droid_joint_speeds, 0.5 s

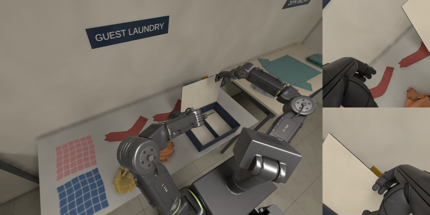R joints -15 121 20 92 110 -52 15, 539 -424 479, 6 0 -100, 100 -1 6, 38, tips 13 16 104, 18 66 105, 3 68 105, -10 66 102, -23 68 92. L joints 147 17 -113 119 99 -67 96, 412 -9 452, 0 0 -100, -100 0 0, 81, tips 13 10 103, 18 -89 104, 3 -90 105, -11 -90 102, -24 -88 86. Torso joints 812. Base. Camera 86 314 1116, 54 -34 -77, -49 -87 5

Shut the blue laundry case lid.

[-0.83, 0.35, 0.43, -0.84, 0.37, 0.16, -0.38, 0.58, 0.000, 0.008, 0.000, 0.000, -0.003, 0.000, 0.000, -0.006, -0.001, 0.000, 0.000, 0.000, 0.000, -0.008, 0.000, 0.00, 0.00, 0.00, 0.00, 0.00, 0.00, 0.00, 0.00, 0.000, 0.000, 0.000, 0.000, 0.000, 0.000, 0.000, 0.000, 0.000, 0.000, 0.000, 0.000, 0.000, 0.000, 0.000, 0.000, 0.000, 0.000, 0.000]
